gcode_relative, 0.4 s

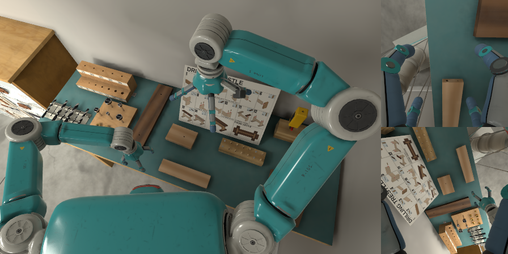R 368 -199 498, 0 0 -100, 0 100 0, 126, tips 0 -105 99, 103 0 101, 0 103 101, -103 0 101. L 343 109 111, 0 0 -100, 93 37 0, 108, tips 0 61 124, 60 0 123, 0 -60 124, -60 0 124. Base. Camera 29 -166 1025, 44 4 -90, -4 -100 -7

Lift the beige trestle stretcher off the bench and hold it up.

T1 G91 G1 X0.4 Y-0.2 Z-0.2
T2 G91 G1 X-26.4 Y-93.0 Z-18.5 A0.0 B0.0 C0.0 S108.0
T2 M100 (thumb) 0.0 12.2 -0.5
T2 M100 (index) 17.5 0.0 0.0
T2 M100 (middle) 0.0 -17.5 0.0
T2 M100 (ring) -17.5 0.0 0.0
